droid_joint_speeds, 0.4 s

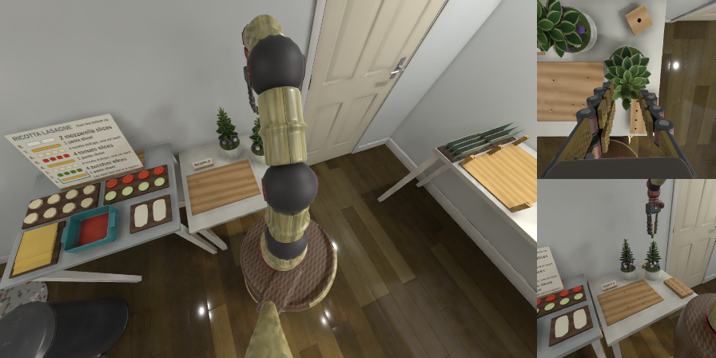R joints 48 14 28 68 0 70 -13, 461 -479 388, 0 0 -100, -58 -82 0, 32. Torso joints 242. Base. Camera 13 128 958, 27 -43 -86, -84 -54 0

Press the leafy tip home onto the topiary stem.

[0.00, 0.01, 0.00, 0.00, 0.00, -0.01, 0.00, 0.80, 0.001, 0.000, 0.000, 0.000]
